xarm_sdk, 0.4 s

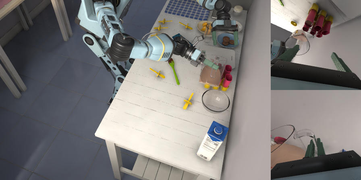R 690 -352 241, 96 -22 -16, -3 -64 77, 10. L 712 -120 210, 34 -78 -53, 89 45 -9, 110. Base. Camera 614 -1196 1057, -23 56 -79, 93 36 -1
right.set_servo_cartesian([689.7, -351.6, 240.9, 101.4, -38.5, 69.7])
right.set_gripper_position(74)
left.set_servo_cartesian([712.3, -119.9, 210.3, -169.9, 57.7, 125.3])
left.set_gripper_position(850)
base.move(0.0, 0.0, 0.0)

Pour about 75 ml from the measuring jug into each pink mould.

right.set_servo_cartesian([689.3, -351.4, 242.2, 101.4, -38.8, 69.7])
right.set_gripper_position(0)
left.set_servo_cartesian([711.9, -119.8, 210.6, -169.9, 57.7, 125.3])
base.move(0.0, -0.1, 0.0)
